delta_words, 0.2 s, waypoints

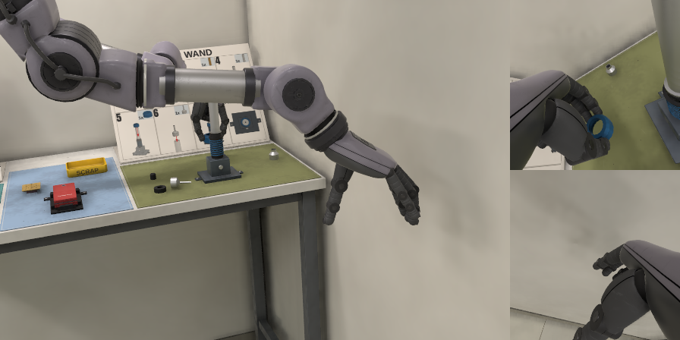R 145 364 894, 0 100 0, 100 0 5, 96, tips 15 -12 123, 26 105 124, 5 106 125, -16 106 122, -40 102 103. L -140 400 1576, -5 100 -3, -88 -5 -47, 30, tips 15 -25 124, 23 -71 126, 5 -70 125, -11 -40 60, -27 -38 54. Base. Camera 477, -2 30 95, 100 7 0

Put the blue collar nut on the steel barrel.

R right 0 L up 39 near 1 tipaway 0 close 15t501486497i499508499m500507498r500499498l500499499 B500500500
